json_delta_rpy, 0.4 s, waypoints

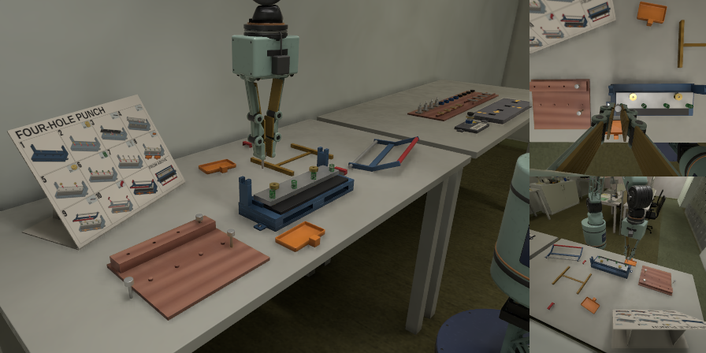R 574 -524 182, 1 -1 -100, -99 14 -1, 15. Base. Camera 1210 103 486, -66 -65 -39, -70 71 0

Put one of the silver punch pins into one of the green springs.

{"arm": {"position": {"x": -88.6, "y": 19.0, "z": -31.6}, "rotation": {"roll": 0.7, "pitch": 0.6, "yaw": 7.9}, "grip": 0.07}}
